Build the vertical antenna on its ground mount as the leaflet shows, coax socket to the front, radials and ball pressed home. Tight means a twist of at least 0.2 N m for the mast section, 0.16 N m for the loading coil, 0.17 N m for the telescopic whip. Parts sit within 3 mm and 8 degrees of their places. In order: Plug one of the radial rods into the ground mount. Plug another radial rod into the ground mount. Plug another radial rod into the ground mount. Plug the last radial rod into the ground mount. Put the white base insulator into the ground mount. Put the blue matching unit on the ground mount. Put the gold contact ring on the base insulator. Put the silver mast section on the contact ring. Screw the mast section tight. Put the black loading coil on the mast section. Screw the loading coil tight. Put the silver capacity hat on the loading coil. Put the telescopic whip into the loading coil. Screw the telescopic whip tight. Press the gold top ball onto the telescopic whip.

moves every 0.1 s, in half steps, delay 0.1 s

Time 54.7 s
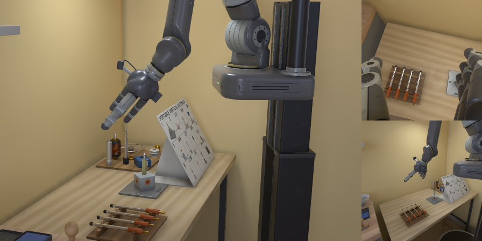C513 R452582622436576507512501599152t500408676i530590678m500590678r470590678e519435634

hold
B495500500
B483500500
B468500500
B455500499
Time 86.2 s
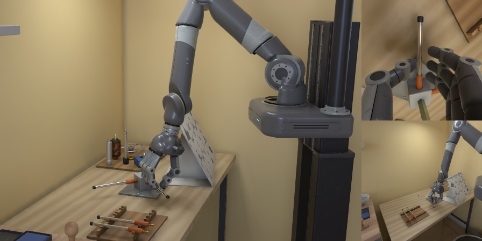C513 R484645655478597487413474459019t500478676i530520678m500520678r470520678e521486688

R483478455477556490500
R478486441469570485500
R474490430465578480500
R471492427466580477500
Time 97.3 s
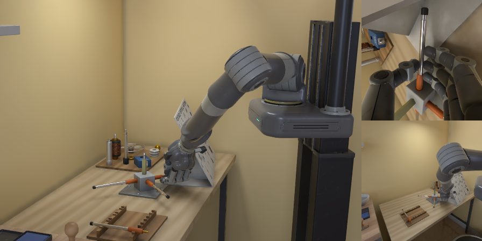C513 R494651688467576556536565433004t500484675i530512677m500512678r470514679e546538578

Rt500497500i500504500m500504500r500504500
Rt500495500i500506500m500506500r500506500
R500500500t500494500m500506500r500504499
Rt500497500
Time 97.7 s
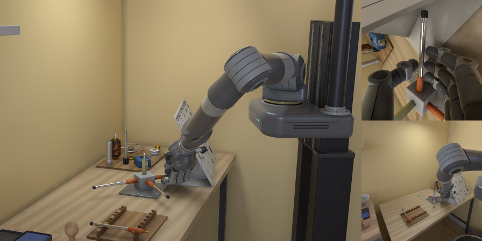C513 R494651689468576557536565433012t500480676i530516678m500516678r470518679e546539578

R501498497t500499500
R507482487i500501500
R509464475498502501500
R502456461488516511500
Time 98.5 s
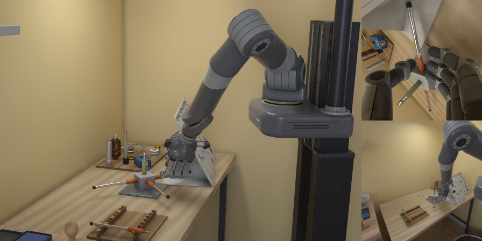C513 R493640676469582548506552415019t500477676i530520678m500520678r470520678e546505590

R464476444456560528500
R466474443454564524500
R463474438451570523500
R457472432446576522500
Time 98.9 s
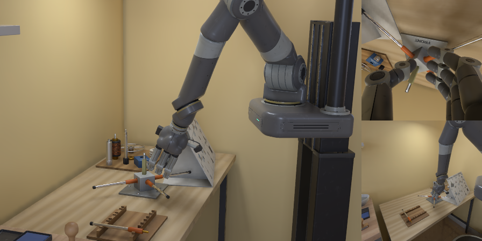C513 R486636664470589535462523410019t500477676i530520678m500520678r470520678e542488606

R456470429444582518500
R456470430444584514500
R460478428446584508500
R464484427446584504500
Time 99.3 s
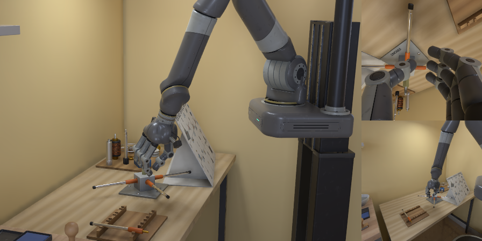C513 R477629648472595516415484450019t500477676i530520678m500520678r470520678e539475629

R467490425447584498500
R469494424447586494500
R472504422447586490500
R474510421450586486500
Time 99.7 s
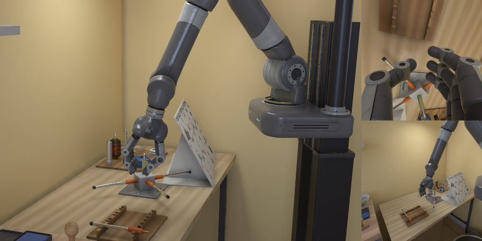C513 R470626631476597495405478521019t500477676i530520678m500520678r470520678e534473643

R478514419449586481500
R481520417448584475500
R482524419450582470500
R482526419451580467500
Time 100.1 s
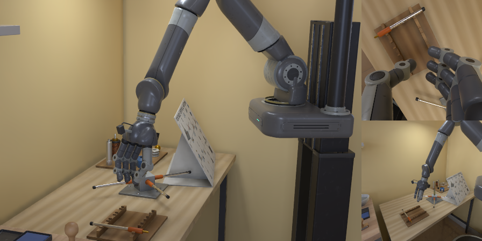C513 R465629610480594471446514583019t500477676i530520678m500520678r470520678e523481652

R485528420454578463500
R486528426457572462500
R488532439466556466500e453558531
R490536451475540475500e456558528
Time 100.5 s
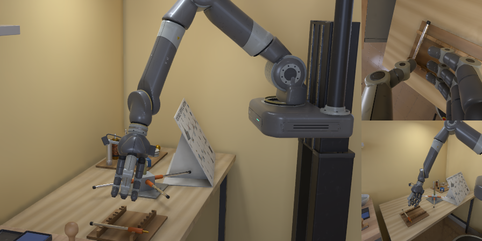C513 R462634595483587454500547588019t500477676i530520678m500520678r470520678e515489657

R494542467485522485500e462554522
R497542481493508495500e469548519
R502528490497502499500e481530515
R501510497
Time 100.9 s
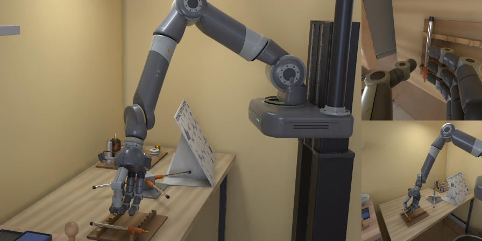C513 R460642587485583446523556580019t500477676i530520678m500520678r470520678e507500660

hold
hold
hold
hold
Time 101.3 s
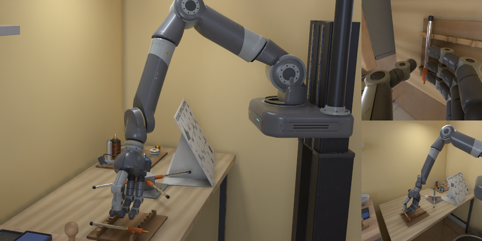C513 R460643586484583446523556580019t500477676i530520678m500520678r470520678e506501661

R500518496
R498534492500502500500
R495538491
R498532492t500504500i500497500m500497500r500496500
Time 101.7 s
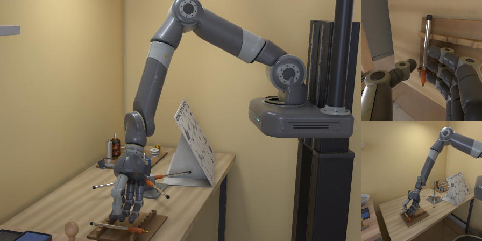C513 R460647585484583447524556580019t500477676i530520678m500520678r470520678e504505662

R498526492t500505500i500496500m500496500
R496522493t500505500i500496500r500496500
R498514496t500505500i500496500m500496500r500495500
Rt500505500i500496500m500496500
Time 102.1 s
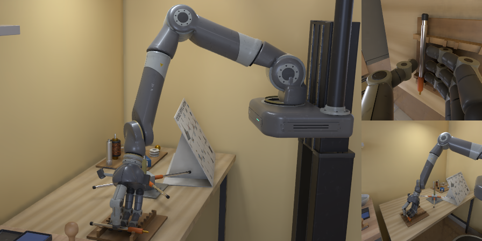C513 R459653583484583447524556579012t500481676i530517678m500517678r470517678e501512663

Rt500499500i500496500m500496500r500495500
Rt500499500i500496500m500496500r500499500
Ri500501500m500495500r500501500
Ri500501500r500501500
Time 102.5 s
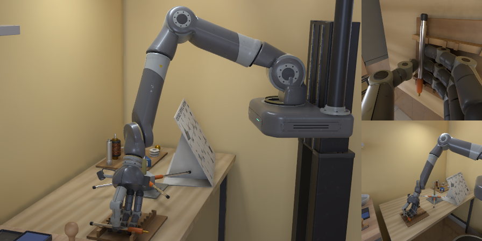C513 R459654583484583447524556579008t500481676i530513678m500513678r470514678e500513664

Rt500506498i500497499m500498499r500497499
Rt500517493i500491497m500493497r500491497
R500496500t500527486i500485494m500487494r500485494
R500478500t500529484i500485493m500484492r500484493
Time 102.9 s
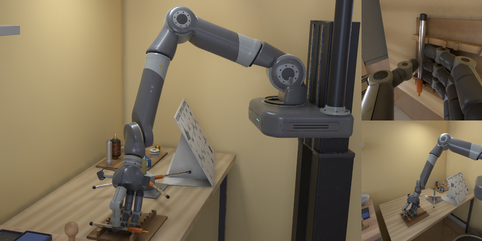C513 R459654583484583447524556579005t500483676i530512678m500512678r470513678e501513664

R500458500t500528485i500484493
R501440502500502500500t500527486
R503430501501504497500m500484493
R500414500503506496500
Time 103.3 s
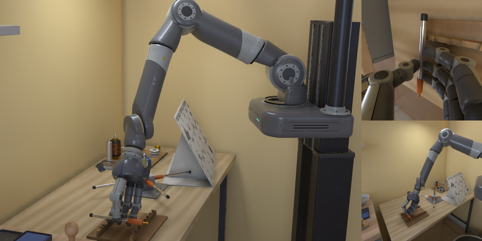C513 R459645583483583446524556579003t500485675i530512677m500511678r470512677e505504660

R500400500504508498500
R501404515504510498500
R501418536504512495500
R497436567504514495500
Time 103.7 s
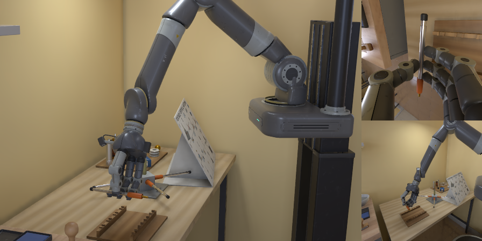C513 R459625585481584449530554578003t500485675i530512677m500511678r470512677e519486650

R496450595505514497500
R497470615504514495500
R497484619503514496500
R497494619503512496500
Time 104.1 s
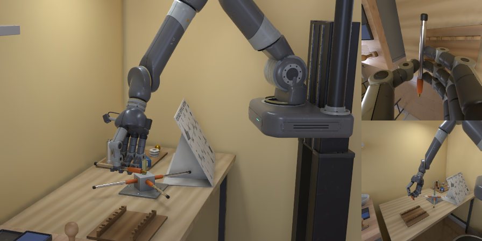C513 R458614604478586454540551576003t500485675i530512677m500511678r470512677e529475653

R497498624504512498500
R497502624504512498500
R496502622504512498500
R496500622504512498500
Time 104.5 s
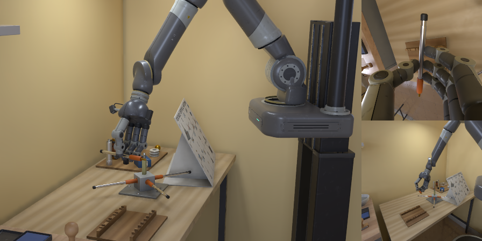C513 R457613631475587458548549573003t500485675i530512677m500511678r470512677e532472663

R498500621503512496500
R498500621504512498500
R496500622504512498500
R496500622502514499500
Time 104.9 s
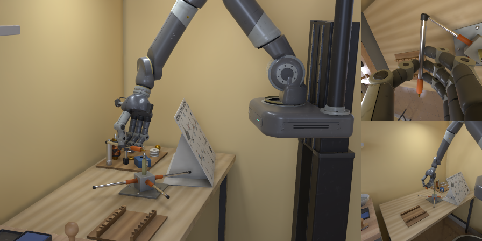C513 R456613659472589462556547569003t500485675i530512677m500511678r470512677e533472671

R498502621502514499500
R498508621504514498500
R496516617504514500500e489522549
R497532606503514501500
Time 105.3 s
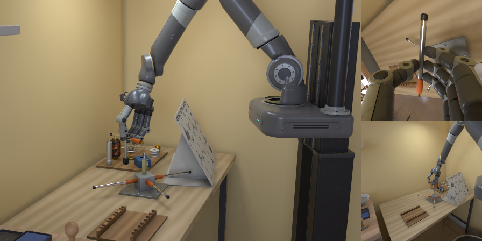C513 R455614686470589467563545563003t500485675i530512677m500511678r470512677e531475680

R498548591503514501500
R499568557503514501500
R499580528503514501500
R500590509503512501500
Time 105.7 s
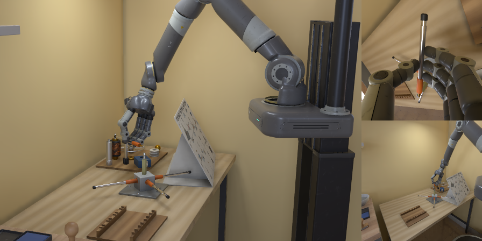C513 R454624706466590472569544557003t500485675i530512677m500511678r470512677e526483691

R501592502503510501500
R501578497t500526487m500483492
R500560496501504502500
R501546497
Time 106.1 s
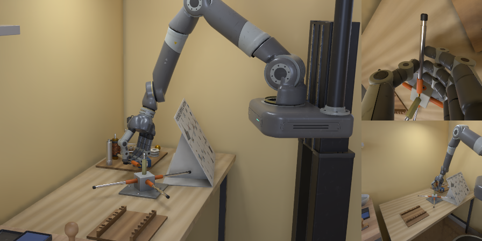C513 R454645707464590475573544553003t500485675i530512677m500511678r470512677e518497700

R501538497
R502522499
hold
hold
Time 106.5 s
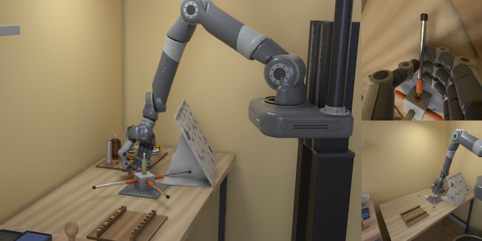C513 R454652707464590475573544552003t500485675i530512677m500511678r470512677e517501703

R499500498
R499500498
R504498498499504498500
R507496496499508498500
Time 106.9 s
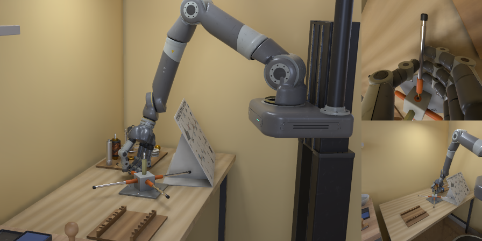C513 R454652707464590475573544552003t500485675i530512677m500511678r470512677e517501703

R509496495500508500500
R509498495500508500500
R511500494500508500500
R510500493500508500500
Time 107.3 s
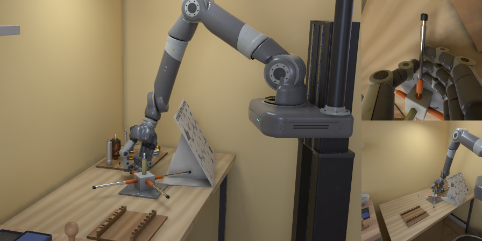C513 R456651706463590478577543546003t500485675i530512677m500511678r470512677e518499703

R510498493500506500500
R510500493500504500500
R507500492
R506500490
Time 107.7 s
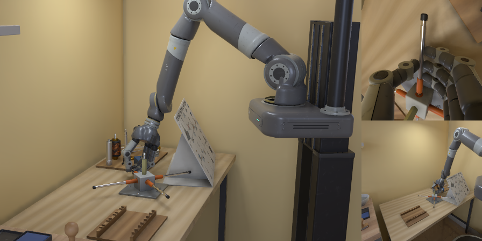C513 R458651704462590479579544543003t500485675i530512677m500511678r470512677e519498704

R506500490
R506500490
R506500490
R506500486
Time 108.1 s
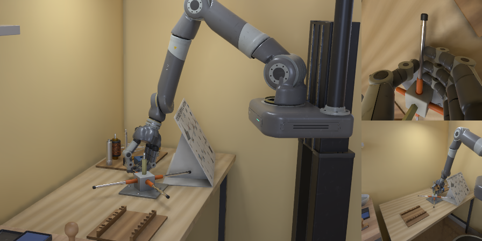C513 R459651703462590480579543543003t500484675i530512677m500511678r470512677e520497704

R509500482
R511500478
R511500474
R502498499500500500500t500528486m500485494
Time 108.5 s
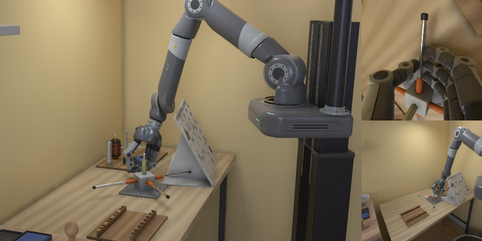C513 R459651703461590480579543543004t500484675i530512677m500511678r470512677e520497704

R500500500
hold
hold
hold
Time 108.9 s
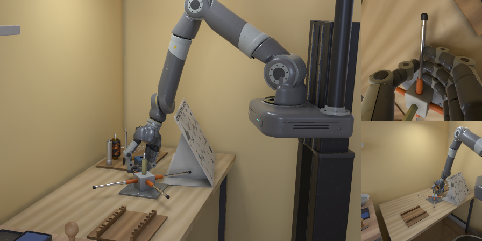C513 R459651703461590480579543543004t500485675i530512678m500511678r470512677e520497704

hold
R499500503497500499500
R497500506
hold
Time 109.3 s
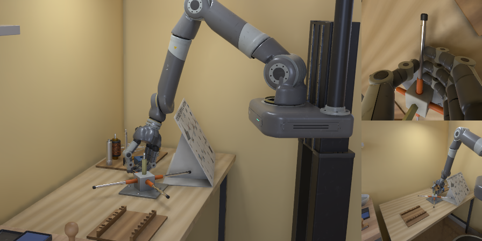C513 R459651703462590479579544543004t500485675i530512678m500511678r470512677e520497704

hold
hold
R500500504t500514494i500492497m500492497r500492497
R501500502500502500500t500501500i500499500m500499500r500499500
Rt500499500i500501500m500502500r500502500
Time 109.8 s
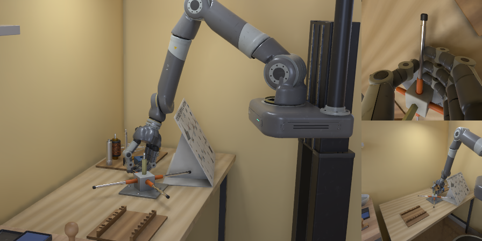C513 R459651703462590479579544542005t500484675i530512678m500512678r470512678e520497704

Rt500498500i500503500m500503500r500503500
Rt500497499i500504499m500504499r500504499
R500500500t500496500i500506500m500507500r500505500
Rt500495500r500505500
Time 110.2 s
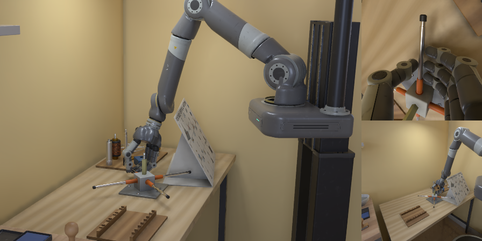C513 R459651703462590480580544542011t500481676i530515677m500515678r470516677e520497704

R499500498
R499496498t500499500i500502500
R505480502
R510466511i500501500
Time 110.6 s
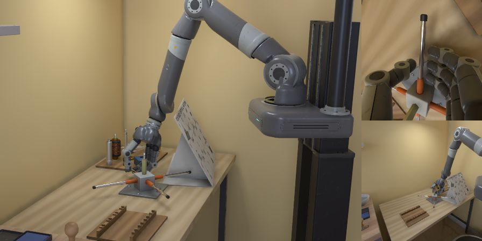C513 R459650703462590479580544542020t500477676i530519678m500520678r470520678e520497704

R507460526502498495500
R499464541506496490500
R490474562511496483500
R483482584515494476500
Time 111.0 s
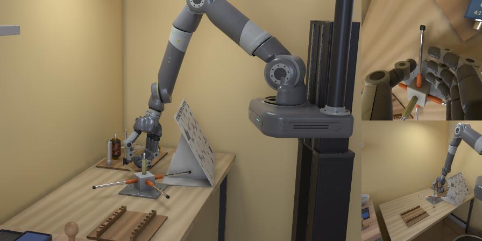C513 R460642712468593483581536545019t500477676i530520678m500520678r470520678e520491695

R477486598517492473500
R476488605518492470500
R478488600516492471500
R479488588516494474500
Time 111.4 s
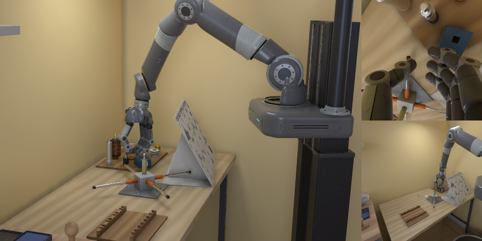C513 R456639732487599492584516553019t500477676i530520678m500520678r470520678e511498686

R484492567513494482500
R489496544510496488500
R497498524505498493500
hold
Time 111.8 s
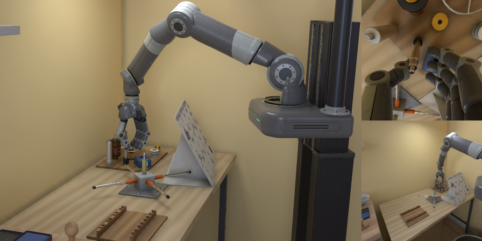C513 R453638745500600499583501556019t500477676i530520678m500520678r470520678e505509685

R500500500
hold
Rr500501501
Rt500492504i500513504m500508503r500513504
Rt500473507i500541507m500530506r500540506
Rt500447505i500574498m500554504r500573497
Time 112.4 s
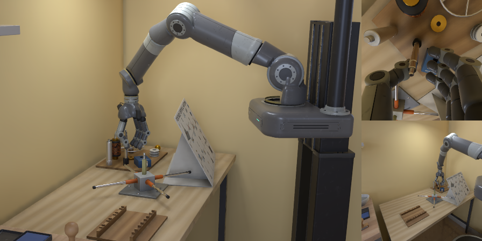C513 R453638745500600500583500556022t500477676i530522679m500521679r470522679e505510685

Rt500438498i500582482m500556498r500582482
Rt500454495i500558480m500544494r500559480
Ri500530484
Rt500486495i500516489r500516489
